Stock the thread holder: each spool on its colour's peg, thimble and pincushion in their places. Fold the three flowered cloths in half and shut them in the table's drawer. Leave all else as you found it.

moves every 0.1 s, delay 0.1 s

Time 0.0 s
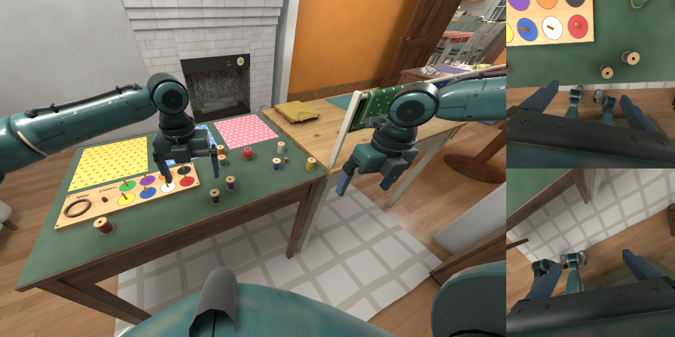C542 R567587325500600500599500516110e617507275 L458585334501600500599499517110e399539289 E491542

hold
E509498
E532493
E565487
E597480
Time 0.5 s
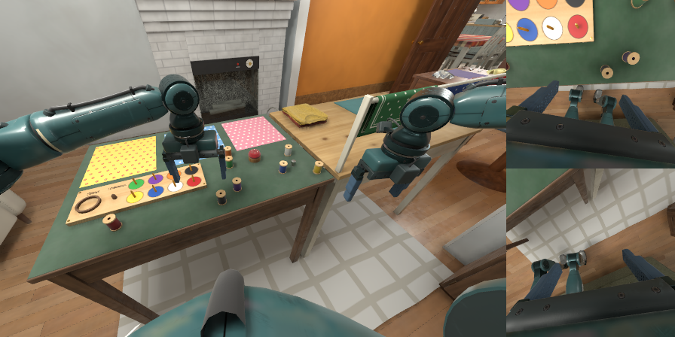C541 R573588320500600500600500509110e620507267 L466585337501600500600499509110e404539296 E496541

E623475
E637472
E637473
E622475
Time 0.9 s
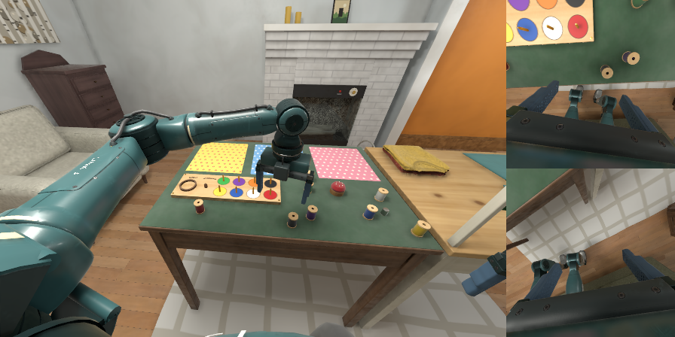C535 R610590269500600500590500457110e623510199 L526587337501600500591499458110e451542334 E526535

E596480
E560488
hold
hold
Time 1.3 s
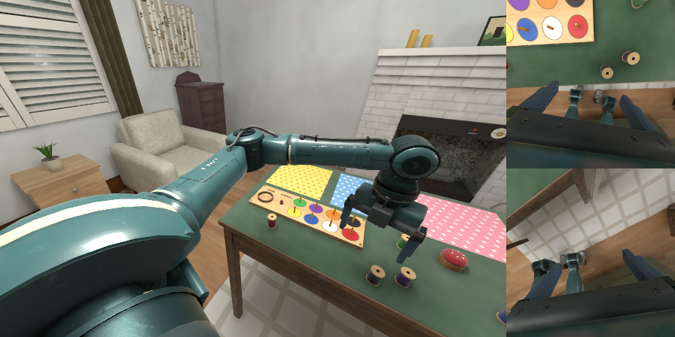C531 R617592222500600500566500425110e602512152 L567589318501600500567499426110e497544344 E549530

hold
hold
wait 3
E486507
E459521
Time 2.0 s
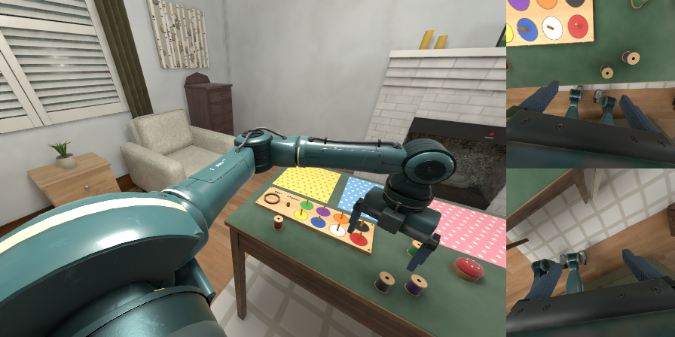C530 R617592219500600500565500424110e600512150 L568589316501600500565499424110e499544344 E550530

E426538
E401551
E393555
E405549
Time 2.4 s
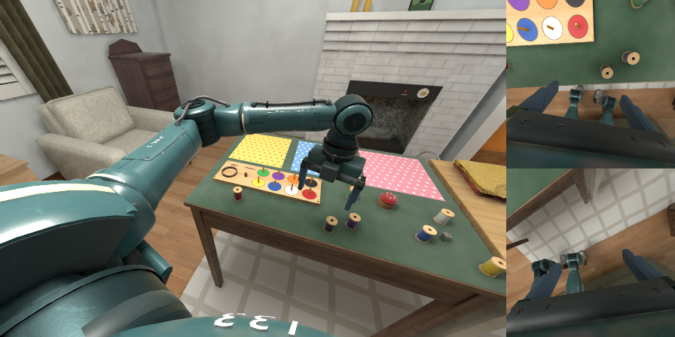C540 R613588258500600500586500448110e619508188 L537586335501600500586499449110e462540339 E532539

E434534
hold
hold
hold
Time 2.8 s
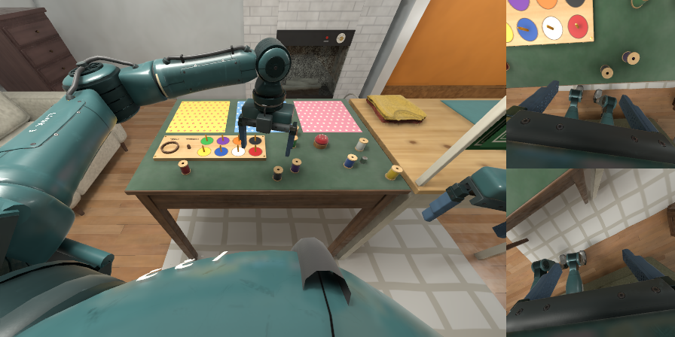C548 R600585291500600500597500475110e626505225 L505582343501600500597499475110e432537326 E515548

hold
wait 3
B502498499
B507493496
B514487493
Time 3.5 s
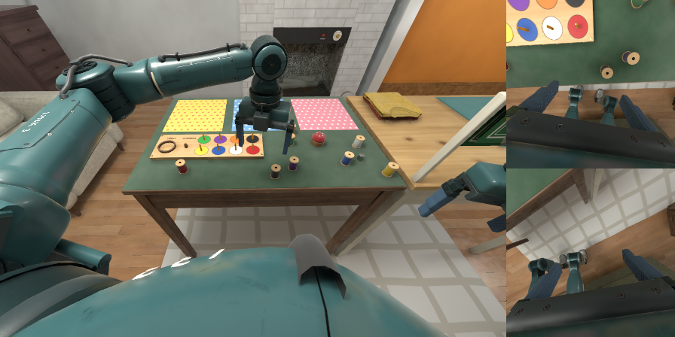C548 R600585292500600500597500475110e626505226 L504582343501600500597499476110e432537325 E515548

B520481489
B525476486
B529472484
B533468483
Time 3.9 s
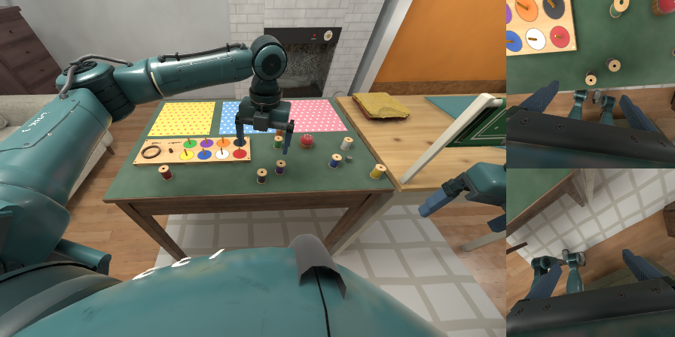C548 R600585292500600500597500475110e626505226 L504582343501600500597499476110e432537325 E515548

B535466482
B536465481
B536465480
B534467481
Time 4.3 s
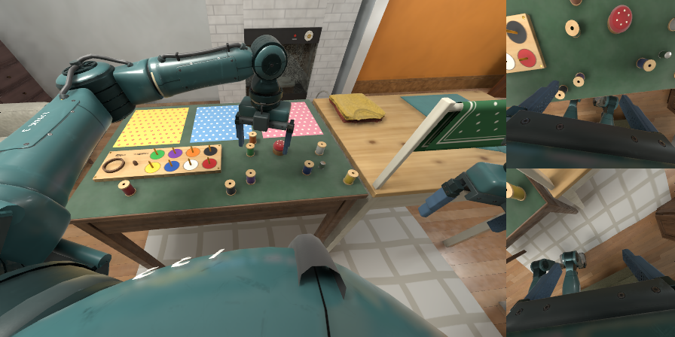C548 R600585292500600500597500475110e626505226 L504582343501600500597499476110e432537325 E515548

B531469483
B528472485
B524477487
B518482490
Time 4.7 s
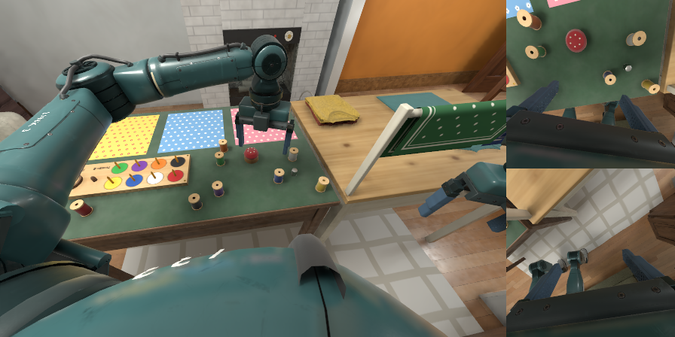C548 R600585292500600500597500475110e626505226 L504582343501600500597500476110e431537325 E515548

B512488493
B506494496
hold
hold
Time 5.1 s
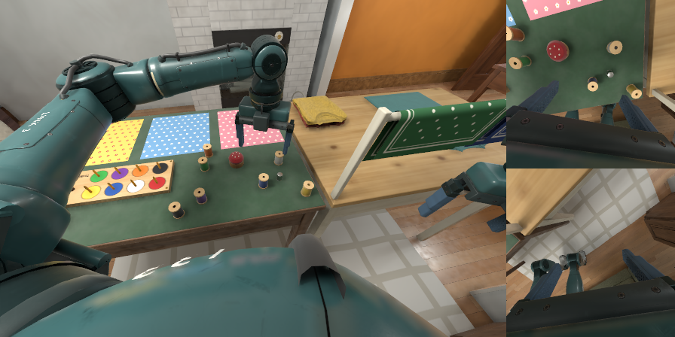C548 R600585292500600500597500475110e626505226 L504582343500600500597500476110e431537325 E515548

hold
hold
L500501500500500500487
L500502499500498500500
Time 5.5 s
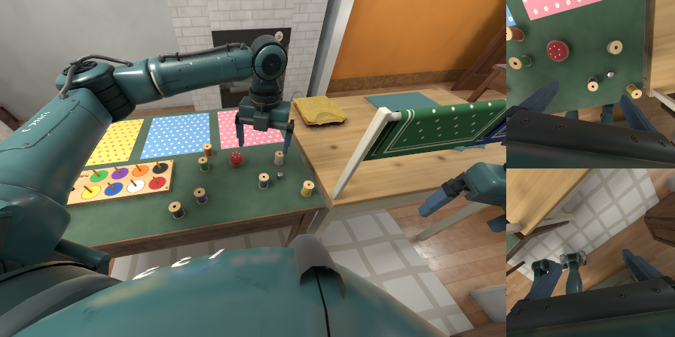C548 R600585292500600500597500475110e626505226 L504582343501600500597499476110e432537325 E515548

L500505498500496500475
L500509496500494500500
L501513495500491500462
L501516494500488500500
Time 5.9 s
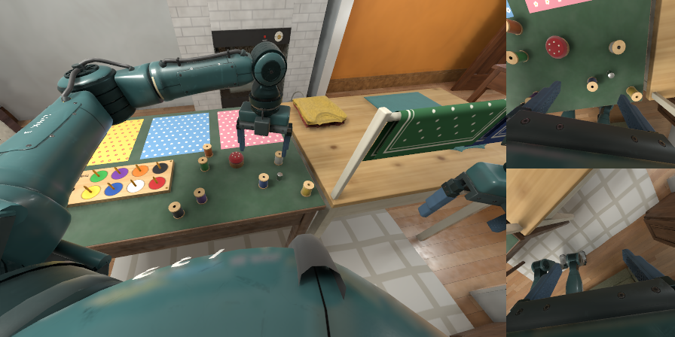C548 R600585292500600500597500475110e626505226 L504585342501600500599499483099e431538325 E515548

L501519493500487500466
L500519493500486500500
L500519493500486500500
L501517493500488500500
